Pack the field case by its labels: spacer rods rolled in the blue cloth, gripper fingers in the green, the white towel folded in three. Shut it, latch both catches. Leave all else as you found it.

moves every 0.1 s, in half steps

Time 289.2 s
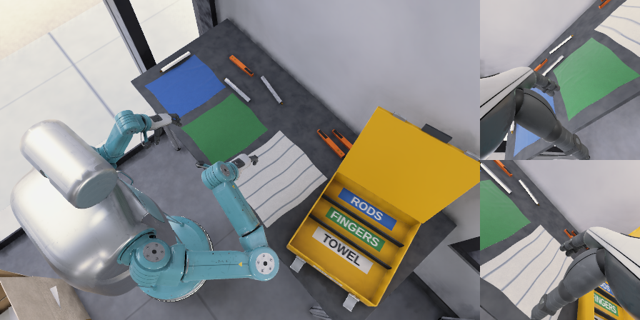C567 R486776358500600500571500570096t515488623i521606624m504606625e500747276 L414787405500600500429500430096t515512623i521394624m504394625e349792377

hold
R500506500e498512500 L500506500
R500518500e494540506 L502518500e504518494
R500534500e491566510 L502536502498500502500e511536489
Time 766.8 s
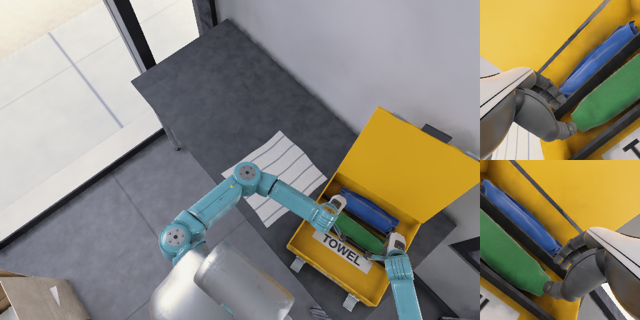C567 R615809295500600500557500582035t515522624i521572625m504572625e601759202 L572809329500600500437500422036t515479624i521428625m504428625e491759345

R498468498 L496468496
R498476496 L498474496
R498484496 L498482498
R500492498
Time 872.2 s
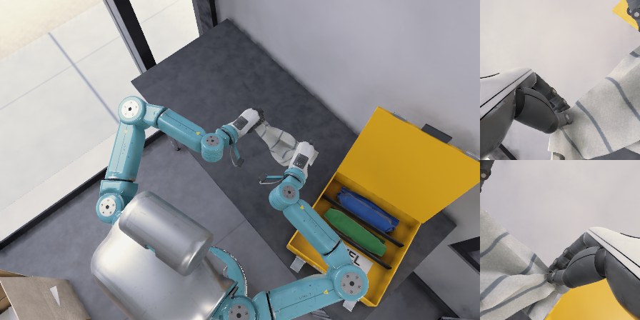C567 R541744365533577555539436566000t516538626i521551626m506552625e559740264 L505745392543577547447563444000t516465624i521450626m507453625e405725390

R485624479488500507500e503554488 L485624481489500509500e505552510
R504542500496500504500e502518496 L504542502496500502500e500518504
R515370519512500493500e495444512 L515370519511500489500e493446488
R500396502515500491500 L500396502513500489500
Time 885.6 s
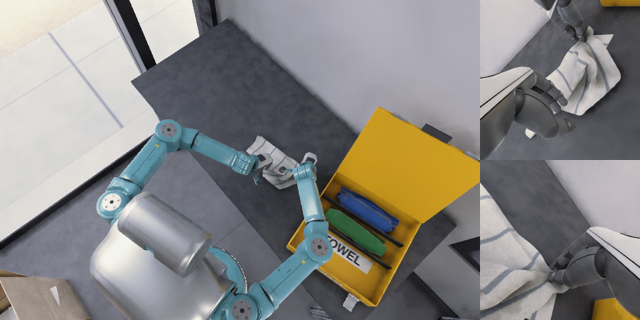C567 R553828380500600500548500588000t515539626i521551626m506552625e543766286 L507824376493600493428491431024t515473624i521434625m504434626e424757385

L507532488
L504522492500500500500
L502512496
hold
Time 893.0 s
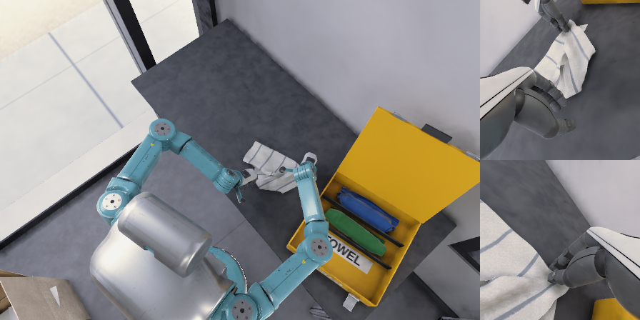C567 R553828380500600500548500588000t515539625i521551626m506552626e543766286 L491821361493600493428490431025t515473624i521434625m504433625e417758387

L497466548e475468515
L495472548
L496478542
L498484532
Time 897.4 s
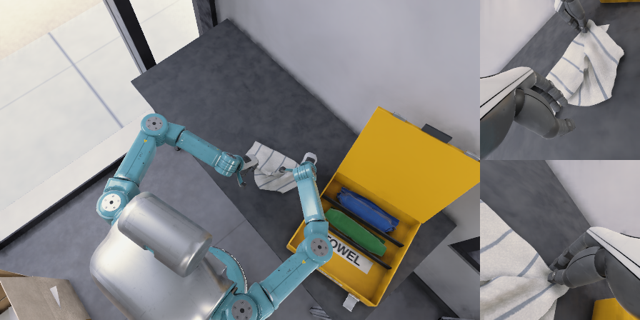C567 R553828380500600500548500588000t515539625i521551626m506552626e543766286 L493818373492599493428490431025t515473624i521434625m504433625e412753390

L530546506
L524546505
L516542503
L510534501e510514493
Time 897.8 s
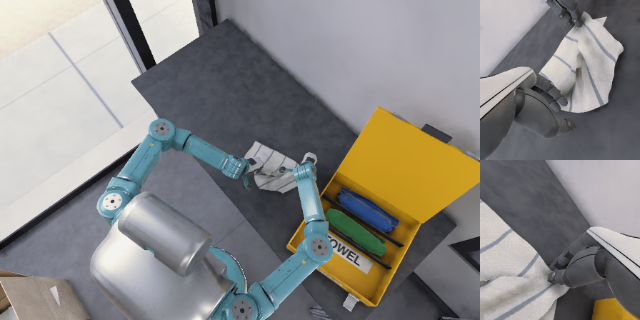C567 R553828380500600500548500588000t515539625i521551626m506552626e543766286 L497826374492599493428490431025t515473624i521434625m504433625e416759387

L506524500e506508494
L502512500e502504498
hold
hold
hold
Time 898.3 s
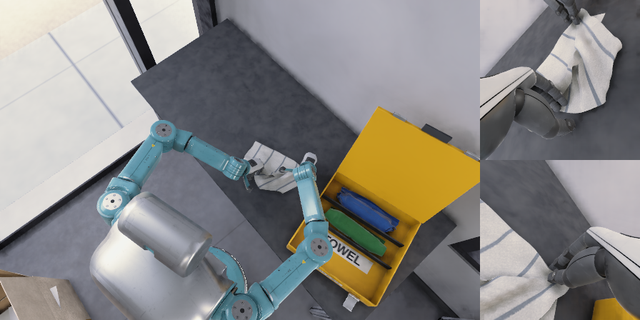C567 R553828380500600500548500588000t515539625i521551626m506552626e543766286 L498829374493600493428490431025t515473624i521434625m504433625e417760387

hold
hold
hold
L500502500
L500504500
hold
hold
hold
L498506498
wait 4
L496506496
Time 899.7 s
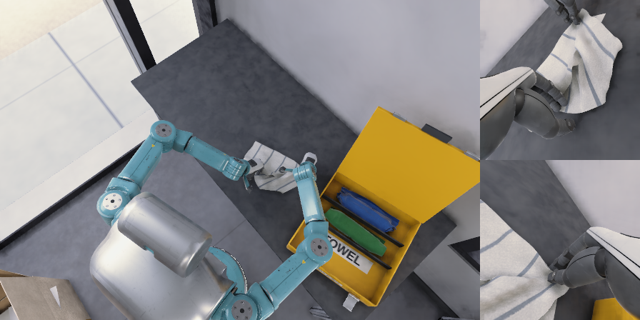C567 R553828380500600500548500588000t515539625i521551626m506552626e543766286 L498830374493600494428491431025t515473624i521434625m504433625e417760387

L494504492i500499501
L491504483
L487504477
L483506475
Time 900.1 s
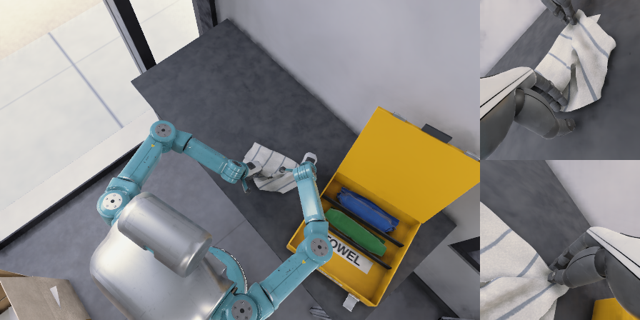C567 R553828380500600500548500588000t515539625i521551626m506552626e543766286 L497829371493600493428491431025t515473624i521433626m504433625e417761387

L484504473498500502500
L484504473
L485504475
L485502475
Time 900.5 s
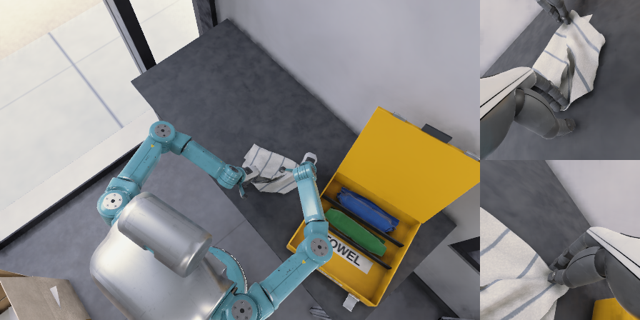C567 R553828380500600500548500588000t515539625i521551626m506552626e543766286 L493829365493600493428490431025t515473624i521433626m504433625e416762387

L485502475i500500499
L485502475m500500501
L485502475
L485502477i500501500
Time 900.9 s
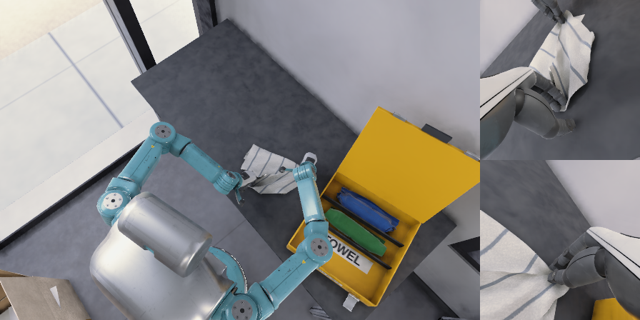C567 R553828380500600500548500588000t515539625i521551626m506552626e543766286 L490829360493599493428490431025t515473624i521432625m504433625e416763387

L487502481
L491502485i500502500
L493504488
Li500503499
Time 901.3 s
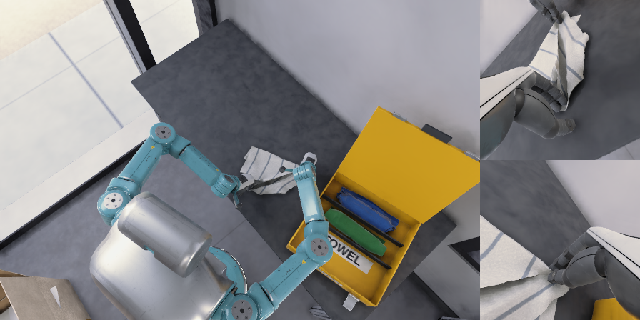C567 R553828380500600500548500588000t515539625i521551626m506552626e543766286 L488829357493600493428490431026t515473624i521432626m504433626e415764386

Li500504499
hold
Li500503500
Li500502500
hold
hold
Lm501500500
hold
Li500501500
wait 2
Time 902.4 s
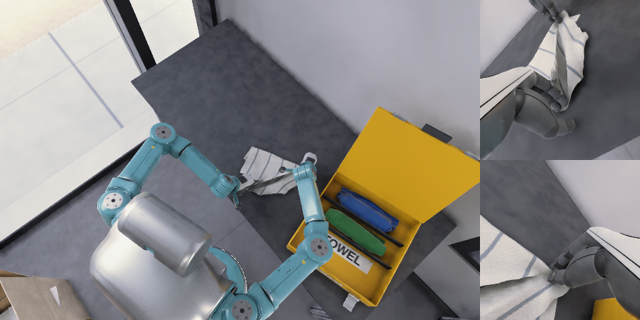C567 R553828380500600500548500588000t515539625i521551626m506552626e543766286 L488829357493599493428490431024t515473624i521435625m504434625e415764386

Lm499500500
hold
hold
Li500501500
Li499500500
Li499500500
Li500499500
hold
hold
hold
L500502500
hold
Lm501500500
hold
hold
hold
hold
hold
Lm499500500
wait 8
L500488504t500502500i501497501m500497500
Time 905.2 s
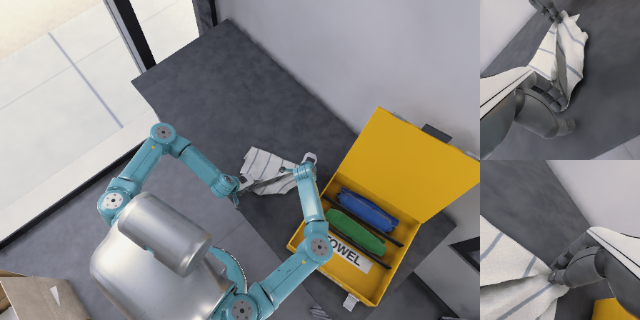C567 R553828380500600500548500588000t515539625i521551626m506552626e543766286 L488829357493599493428490431025t515473624i521433625m504434625e416764386

L497474510t500507500i501491501m501490500
L497460520i500492500m500492500
L496454532502500498500m500495500
L495460546i499499499
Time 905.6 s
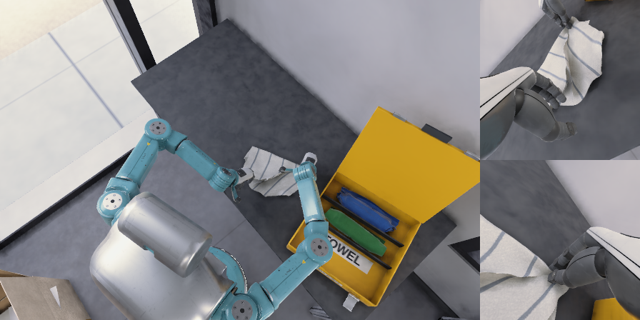C567 R553828380500600500548500588000t515539625i521551626m506552626e543766286 L487822361493600493428490431039t515480624i521426626m504425625e413760388

L493472556504500496500e465472514
L492478564
L492480566504500496500
L492482566504500494500
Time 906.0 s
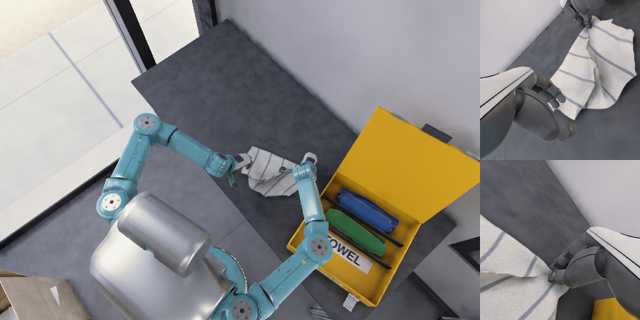C567 R553828380500600500548500588000t515539625i521551626m506552626e543766286 L486816376496600496428495431039t515480624i521426625m504425625e405755391

L492482566504500494500
L492484566504500496500
L496486566504500496500
L504490566e486486503
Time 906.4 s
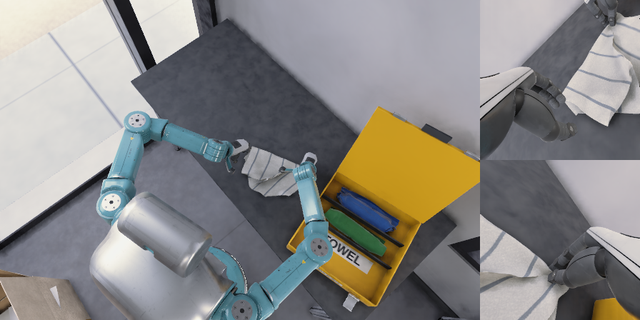C567 R553828380500600500548500588000t515539625i521551626m506552626e543766286 L485813391499600499428499431039t515480624i521426625m504425625e397753392

L508494567
L512498561
L511500551
L510500539
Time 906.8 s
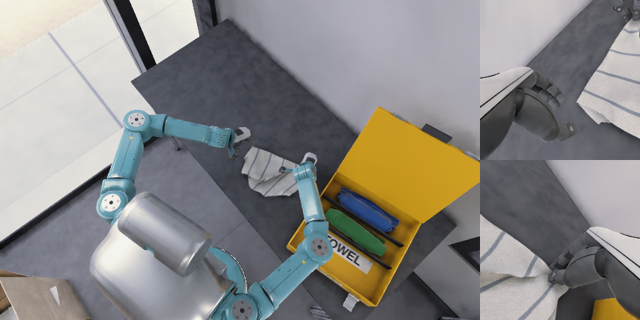C567 R553828380500600500548500588000t515539625i521551626m506552626e543766286 L487812403499600499428499431040t515480624i521426625m504425625e397751393

L506500526
L503500514
hold
hold
hold
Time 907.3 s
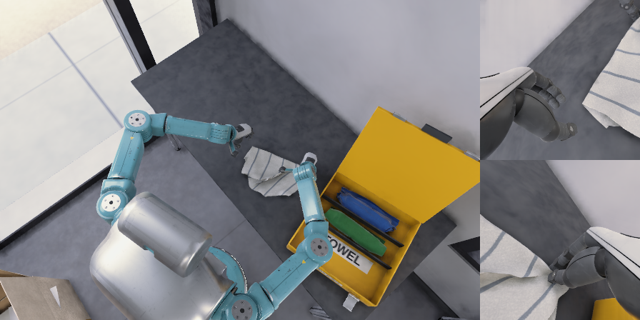C567 R553828380500600500548500588000t515539625i521551626m506552626e543766286 L488812405499600499428499431040t515480624i521426625m504425625e398751392

hold
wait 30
L512506499500494500500t500495500i500504500m500504500
L526514498502488500500m500505500
L540522498502480500500i500504500m500505500
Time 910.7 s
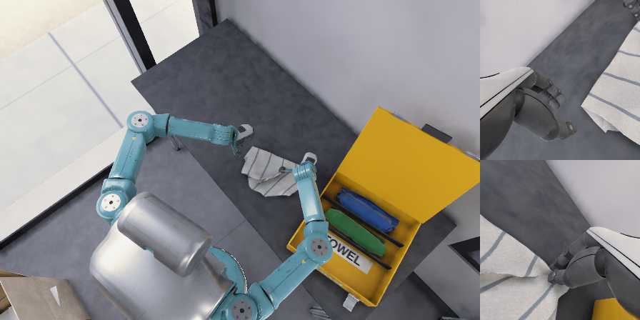C567 R553828380500600500548500588000t515539625i521551626m507552626e543766286 L491814405499600500431499428033t515477624i521429625m504428625e401752392

L548528497500476498500i500501500m500501500
L550530497500476498500t501491498i500505499m500503499e567516482
L546534497502478500500t500499500i501500500m500501500
L538536496502484500500t501494498i500504499m500503499
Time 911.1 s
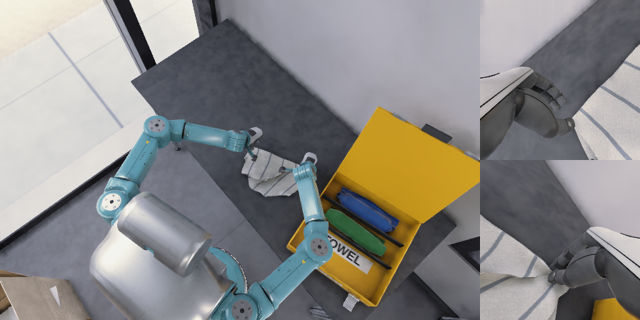C567 R553828380500600500548500588000t515539625i521551626m507552626e543766286 L501820405500600500445500417024t515471623i521432625m504432625e415756388

L526536498502490500500t500504501i500500501m500500501
L516528499i500500501
L510520499
L504512498
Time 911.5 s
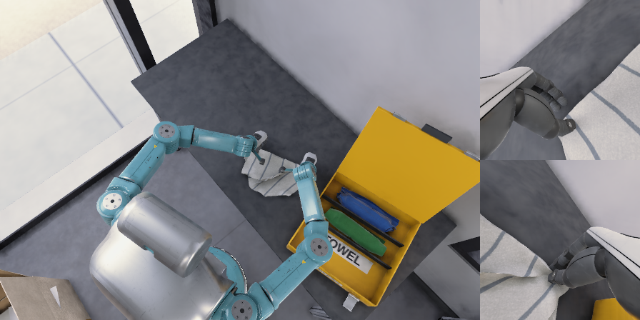C567 R553828380500600500548500588000t515539625i521551626m507553626e543766286 L505826404500600500449500414027t515474624i521432626m504432626e421760385

hold
hold
L500500500
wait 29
L498504500
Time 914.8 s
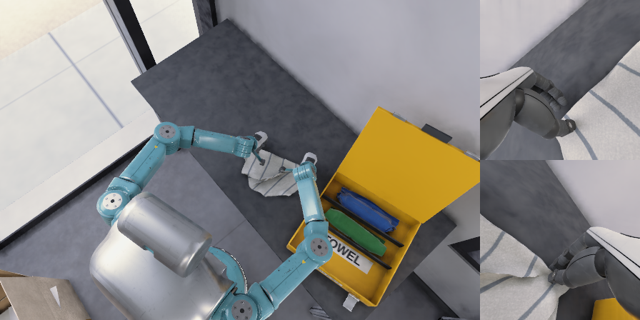C567 R553828380500600500548500588000t515539625i521551626m507553626e543766286 L505827404500600501448500414028t515475624i521432626m504432626e421760385

L496506498
L496506496
L496506496498500498500
L496508496
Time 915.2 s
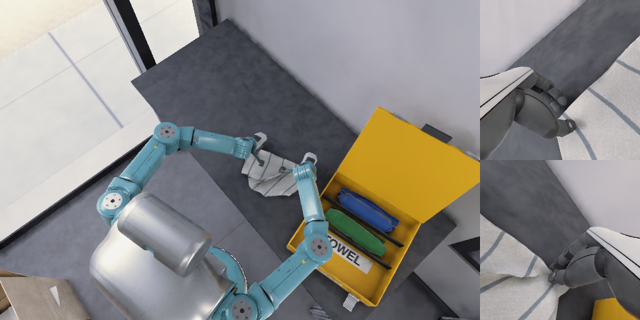C567 R553828380500600500548500588000t515539625i521551626m507553626e543766286 L505828403500600500448500414028t515475624i521432626m504432626e420761385

L496508496
hold
hold
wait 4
L500502500
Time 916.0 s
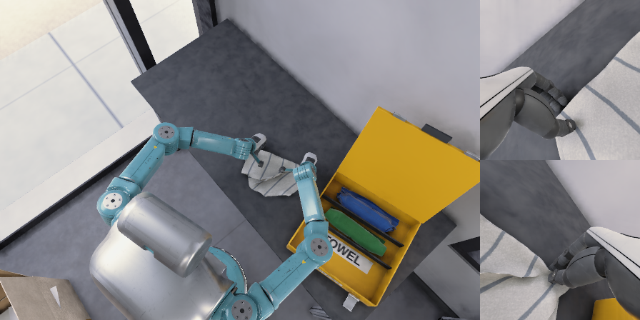C567 R553828380500600500548500588000t515539625i521551626m507553626e543766286 L504829403501600500448500414028t515475624i521432626m504432626e420762385

L500504500
L500504500
L500504500
L500506500
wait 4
Lt500498500i500503500m500503500
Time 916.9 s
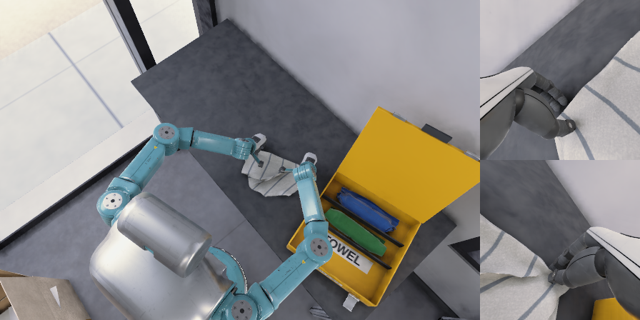C567 R553828380500600500548500588000t515539625i521551626m507553626e543766286 L504830403501600500448500414028t515475624i521432626m504432626e420762385

Lt500495500i500506500m500506500
Li500506500
Lt500495500i500506500m500506500
L500504500t500495500i500506500m500506500
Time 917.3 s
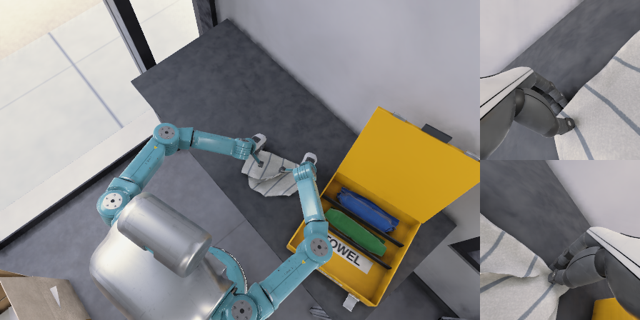C567 R553828380500600500548500588000t515539625i521551626m507553626e543766286 L504830403501600500448500414018t515471624i521438626m504438626e420762385

Lt500495500i500506500m500506500
Lt500495500i500507500m500506500
Lt500495500i500507500m500506500
Lt500494500i500507499m500506499
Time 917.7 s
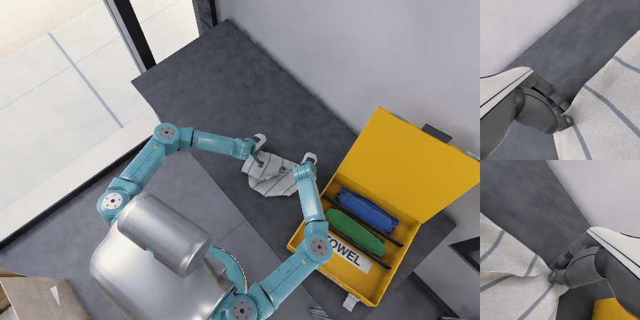C567 R553828380500600500548500588000t515539625i521551626m507553626e543766286 L504830403501600500448500414008t515467625i521444626m504444626e420762385

Lt500493500i500508498m500507499
Lt500493499m500507499
L498506500t501495499i499503499m500502499
Lt502484495i498510496m501505497
